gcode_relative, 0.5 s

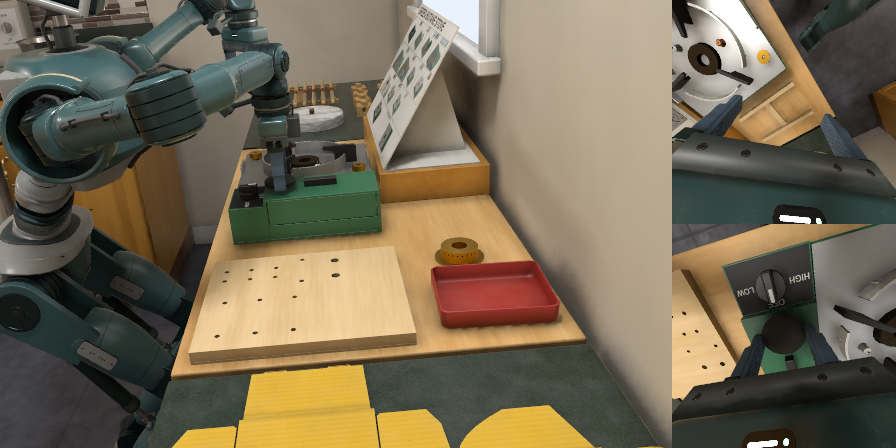R 396 -174 106, 0 0 -100, 8 100 0, 57. L 353 143 216, -1 0 -100, -60 80 1, 110. Base. Camera 407 -1280 506, 7 91 -41, 99 -11 -8

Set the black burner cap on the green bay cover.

T1 G91 G1 X-0.2 Y-0.2 Z-0.9 A0.0 B0.0 C0.0 S69.6
T2 G91 G1 X0.0 Y0.0 Z0.0 A0.0 B0.0 C0.0 S65.5
